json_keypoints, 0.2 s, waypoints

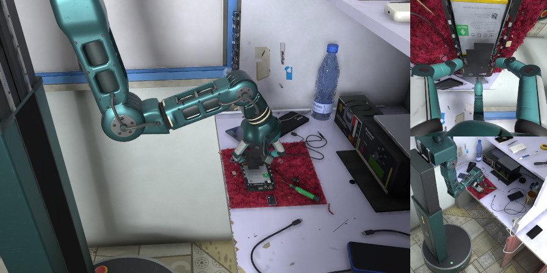R 442 120 54, -4 45 -89, -89 40 24, 64, tips 0 -42 149, 38 22 151, -30 17 149. Camera 280 -698 628, 3 84 -54, 100 -5 -2
{"arm": {"points": [446.9, 66.1, 161.0, 478.8, 102.9, 43.6, 404.8, 136.1, 63.7], "thumb": [0.0, -42.3, 149.1], "index": [37.7, 21.8, 150.8], "middle": [-29.8, 17.2, 148.9]}}

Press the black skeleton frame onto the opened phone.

{"arm": {"points": [446.5, 65.2, 161.1, 472.1, 105.2, 45.6, 411.1, 132.8, 62.3], "thumb": [0.0, -35.8, 147.6], "index": [30.1, 17.2, 149.6], "middle": [-29.9, 17.0, 149.5]}}
